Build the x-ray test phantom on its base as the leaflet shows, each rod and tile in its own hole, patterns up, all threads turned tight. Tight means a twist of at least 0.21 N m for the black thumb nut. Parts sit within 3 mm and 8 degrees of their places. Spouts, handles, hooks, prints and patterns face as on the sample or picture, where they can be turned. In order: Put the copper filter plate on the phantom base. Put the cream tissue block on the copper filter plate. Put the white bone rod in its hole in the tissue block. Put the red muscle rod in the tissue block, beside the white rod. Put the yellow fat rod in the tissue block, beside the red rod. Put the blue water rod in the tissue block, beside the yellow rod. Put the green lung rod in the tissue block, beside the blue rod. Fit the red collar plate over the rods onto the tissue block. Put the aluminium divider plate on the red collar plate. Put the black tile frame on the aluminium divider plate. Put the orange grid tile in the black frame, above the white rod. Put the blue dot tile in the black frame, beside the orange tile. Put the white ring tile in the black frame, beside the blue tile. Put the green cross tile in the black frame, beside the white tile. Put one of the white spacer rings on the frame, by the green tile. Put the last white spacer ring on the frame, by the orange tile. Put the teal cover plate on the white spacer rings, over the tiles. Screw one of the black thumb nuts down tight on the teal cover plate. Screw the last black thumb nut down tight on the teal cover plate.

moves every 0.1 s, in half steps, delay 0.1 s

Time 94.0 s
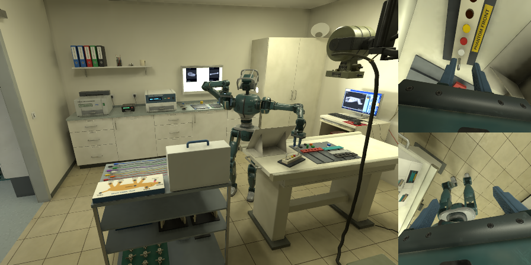C519 R568613775499600499411500545110e522572832 L719685674500600500443500582032e746618746

L581536583e553532592
L575534586e546540596
L568532593
L558530600502498499500
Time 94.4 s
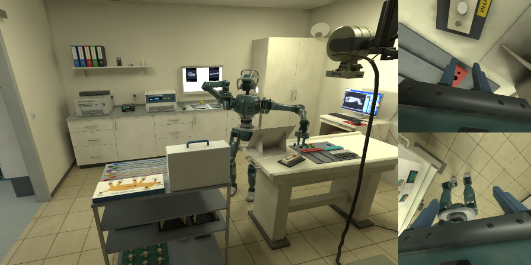C519 R568613775499600499411500545110e522572832 L736692692500600499442500582032e757627768

L547526609
L533520612500498500500e515524618
L517516614e505520616
L503512613e496514612
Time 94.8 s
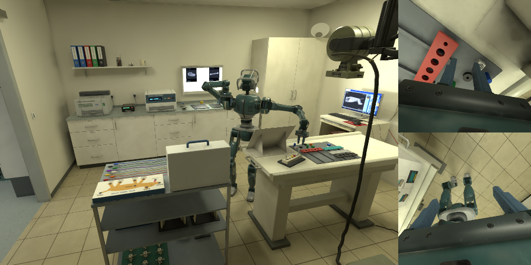C519 R568613775499600499411500545110e522572832 L746698716500600499441501581032e760632794

L493506595
L489502570
L491500542
hold
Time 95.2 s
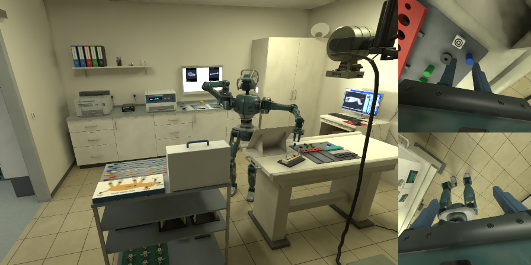C519 R568613775499600499411500545110e522572832 L744699735500600499441501581032e758632809

hold
hold
hold
L500522500
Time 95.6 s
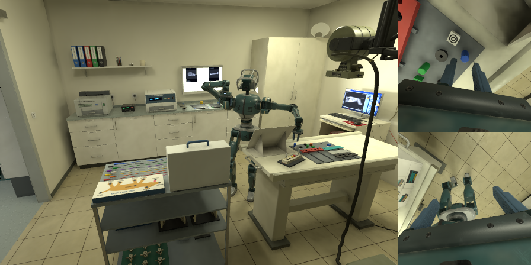C519 R568613775499600499411500545110e522572832 L744699736500600500441500581032e758631809

L500542500e500510491
L500544500e500512491
L499534498501500502479e501508493
L500518500
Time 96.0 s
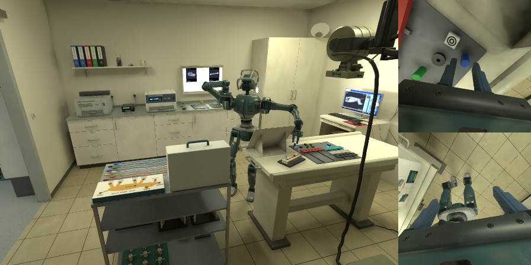C519 R568613775499600499411500545110e522572832 L744707736500600500441500581032e758633808

hold
hold
L500500500
hold
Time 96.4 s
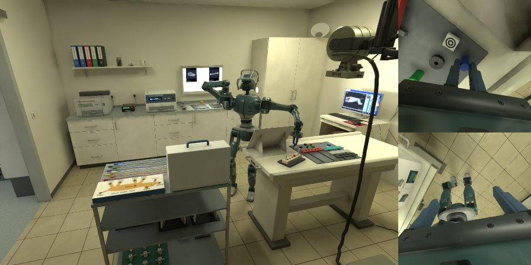C519 R568613775499600499411500545110e522572832 L744708736499600500441499581019e758633808

L501498497500500500492
L502480495
L504462486
L512450459e506496469
L519444430e508498441
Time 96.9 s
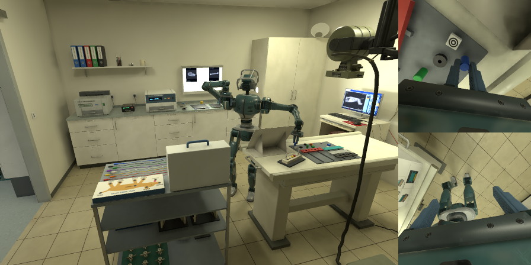C519 R568613775499600499411500545110e522572832 L745703734499600500441499581018e759632805

L518452408e509490417
L513462396e504490400
L493464396501502497500e497486396
L472464399499502498500e490478396
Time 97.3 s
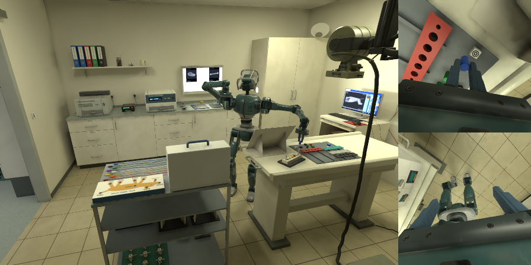C519 R568613775499600499411500545110e522572832 L748692713499600501441499581018e760630784

L454464404e483474400
L441464409e476472403
L433466416499502498500e470470409
L429468421
